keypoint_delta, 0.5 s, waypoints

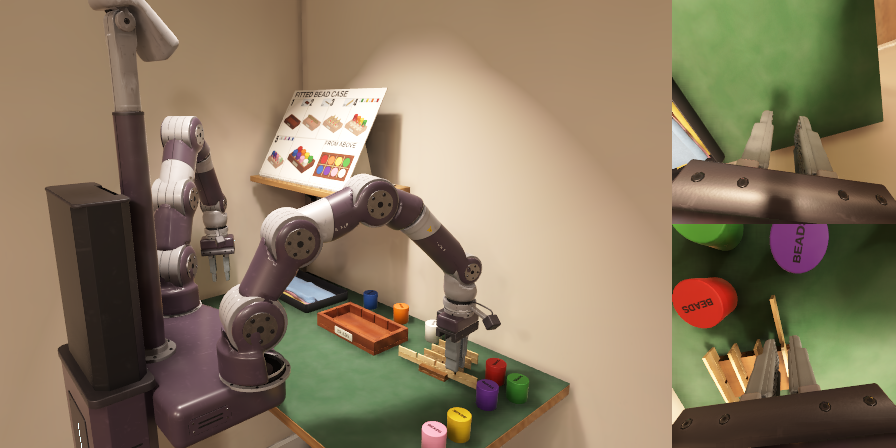R 261 564 991, -1 100 0, -71 -1 -71, 15. L -348 510 1409, 4 100 0, -99 4 -16, 27. Base. Camera 613, 0 24 97, 100 0 0

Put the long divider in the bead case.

R500519500501500500501500500 L500500500 B500500500
